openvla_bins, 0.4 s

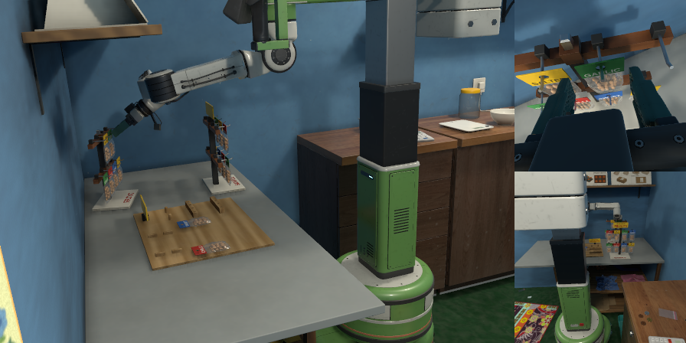R -538 -158 1935, -78 61 14, -5 -29 95, 64. Base. Camera 1459, -6 -96 -29

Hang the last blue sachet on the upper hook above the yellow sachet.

174 114 87 136 134 88 174 128 128 128
